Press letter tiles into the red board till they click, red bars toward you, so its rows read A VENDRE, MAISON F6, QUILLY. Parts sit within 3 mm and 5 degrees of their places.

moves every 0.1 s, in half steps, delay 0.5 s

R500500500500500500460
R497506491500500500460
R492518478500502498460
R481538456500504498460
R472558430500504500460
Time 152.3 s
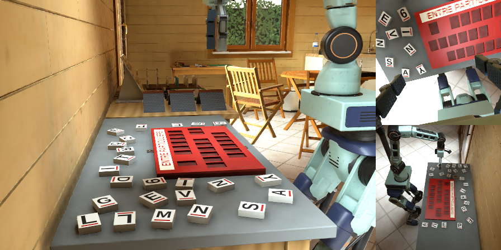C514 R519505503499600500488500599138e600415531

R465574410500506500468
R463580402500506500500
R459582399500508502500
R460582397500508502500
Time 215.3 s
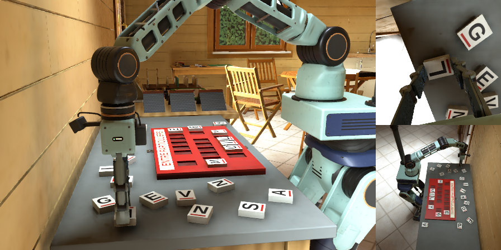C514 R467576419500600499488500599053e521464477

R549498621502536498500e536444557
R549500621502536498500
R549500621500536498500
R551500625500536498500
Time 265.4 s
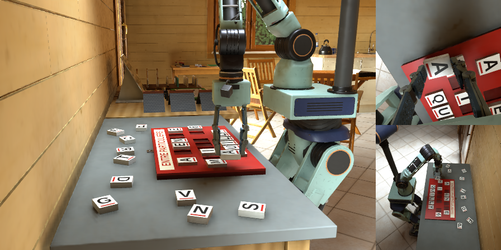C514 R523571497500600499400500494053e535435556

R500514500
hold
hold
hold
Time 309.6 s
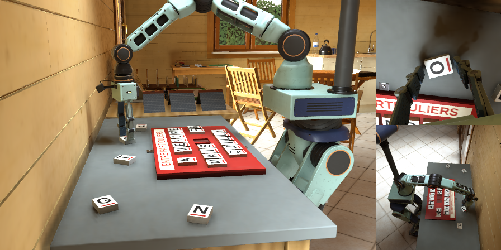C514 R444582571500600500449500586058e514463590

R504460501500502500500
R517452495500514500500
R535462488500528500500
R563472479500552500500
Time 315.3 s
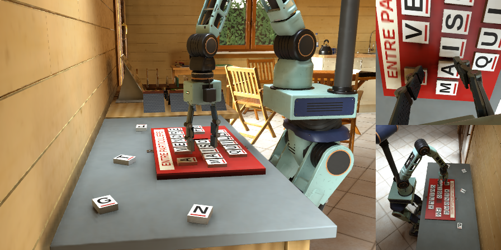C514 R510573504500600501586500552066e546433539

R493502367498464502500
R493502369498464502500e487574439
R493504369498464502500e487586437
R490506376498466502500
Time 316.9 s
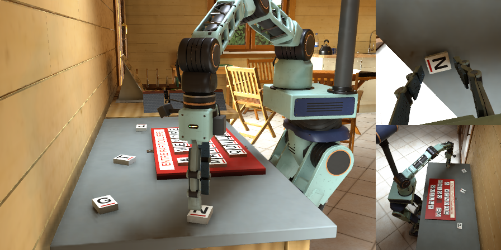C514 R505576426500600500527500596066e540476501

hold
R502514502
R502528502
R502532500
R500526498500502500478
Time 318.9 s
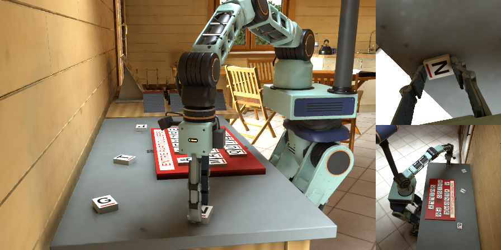C514 R505582426500600500528500596053e540479500

R501450518500492500500
R501460539500484500500
R501470571500470498500
R504482602502458498500
R504490623502450498500
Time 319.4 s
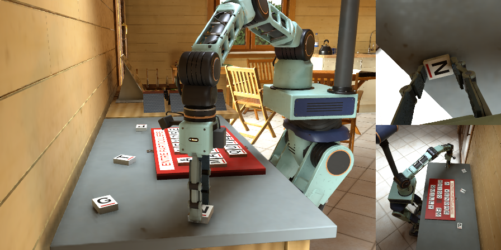C514 R505579426500600500528500596053e540476501

R505494631502446498500e477428591
R505498631502446498500
R505500631502444498500
R505500629502444498500
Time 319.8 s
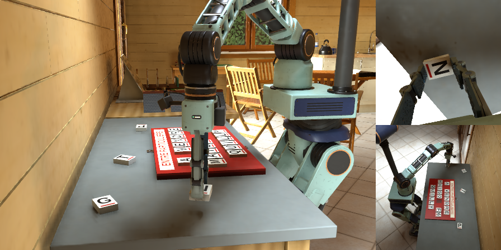C514 R506572437500600499511501599053e538460512

R505500629502446498500
R505500629502446498500
R506500627501446496500
R504500627501446496500e502474590
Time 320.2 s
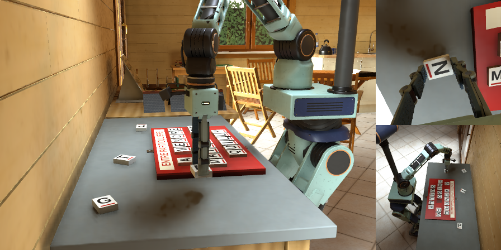C514 R507570469499600499465500594053e535445532

R503502631502446498500e508476591
R505502629502446500500
R506500627502446498500
R506500627502446498500
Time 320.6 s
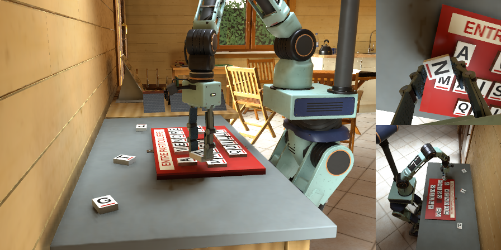C514 R508570494499600499434500575053e536435551

R506502627500446498500
R504502625500446498500
R505504611500452500500
R504506580502464500500e519500554
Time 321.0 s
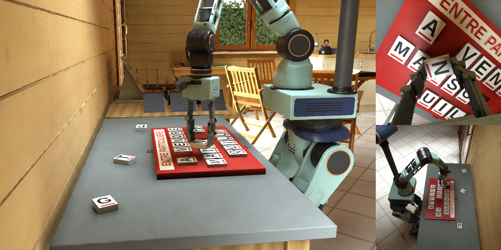C514 R510570526499600500407500537053e540430570

R503508551502478500500
R500514524502490500500
R499520508
R500514498
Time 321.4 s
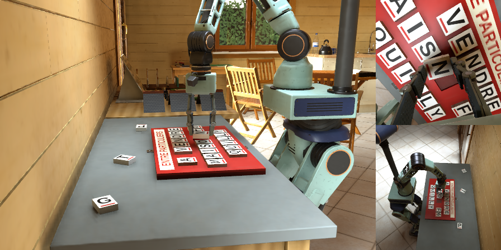C514 R510571550500600499400500502053e546428588

hold
hold
hold
R498510500
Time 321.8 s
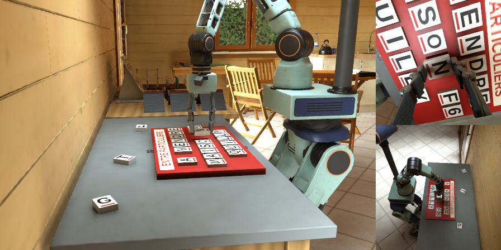C514 R511573560500600500401500488053e546430592

R498518500
R498520500
R500518500
R500516502
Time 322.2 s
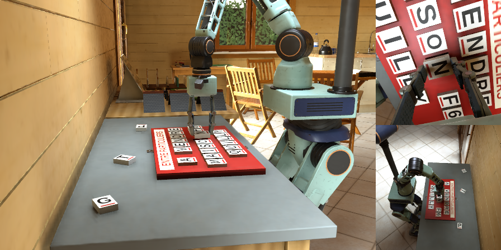C514 R511575560500600500401500488053e545430592

R500516500
R498516502
R498520502
hold
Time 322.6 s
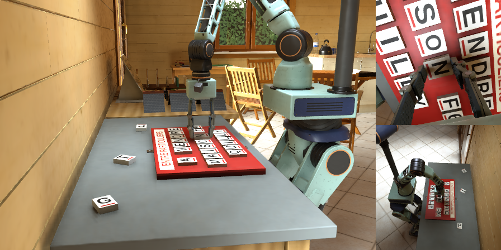C514 R511578560500600500401500488053e541432591

R498518502
R498508500
R500498500
R500496500
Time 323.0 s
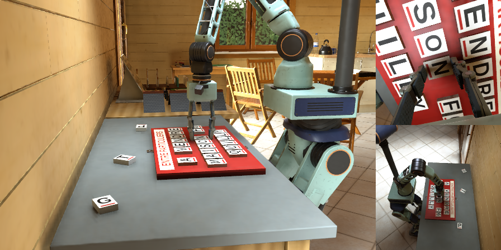C514 R511579560499600500401499488053e541433591

hold
hold
R500500500
hold
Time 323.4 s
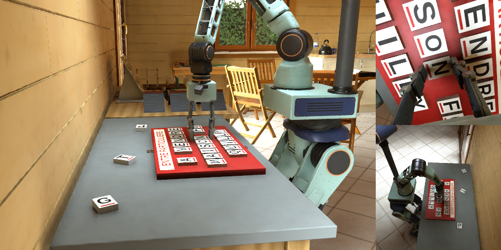C514 R511579560500600500401500488053e541433591

hold
hold
R500500500500500500513
hold
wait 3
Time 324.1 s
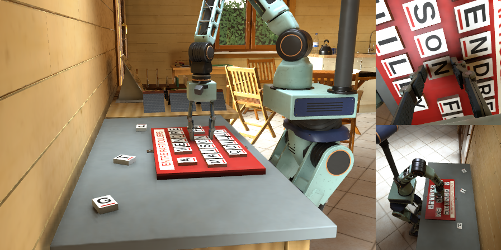C514 R511579560500600500401500488053e541432590

hold
R500494500
R500482500
R500464502500500500524
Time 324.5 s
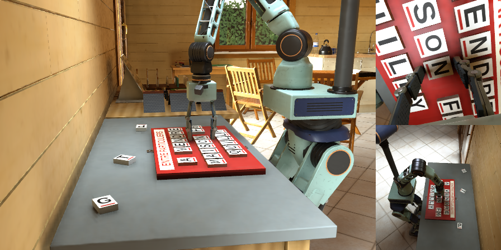C514 R511579560500600500401500488066e541432590

R498438500
R498418500500500498540
R500406500500500498540
R500400500500500500540
R500404500498500500539
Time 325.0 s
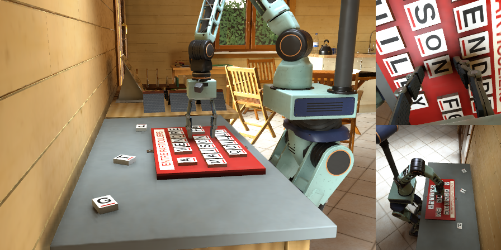C514 R511575560499600500401499488066e545430591

R500424498e567478477
R498446498
R500468500
R500486500500500498500
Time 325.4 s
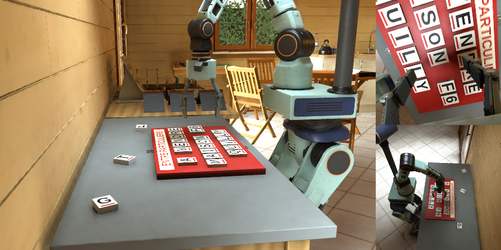C514 R511552560499600500401499488120e564421590

hold
hold
hold
hold
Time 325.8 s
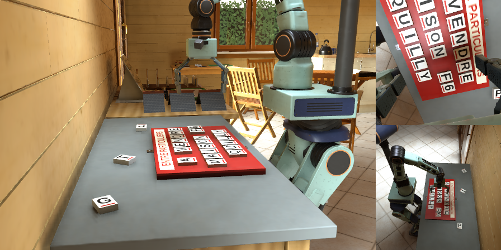C514 R511542560499600500401499488138e575417584

hold
hold
hold
hold
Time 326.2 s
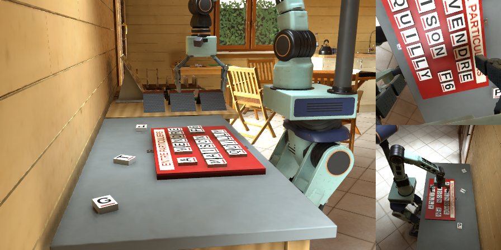C514 R511542560500600500401500487138e575417584

hold
hold
hold
hold
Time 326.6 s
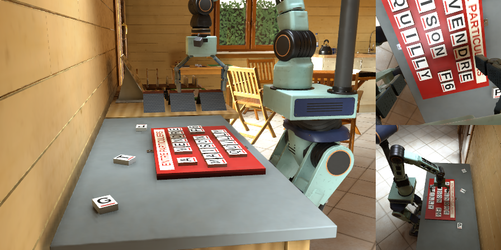C514 R511542560500600500401500488138e575417584

hold
hold
hold
hold
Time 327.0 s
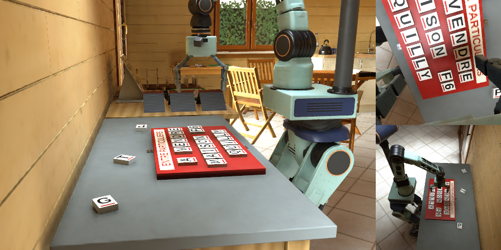C514 R511542560500600500401500488138e575417584

done
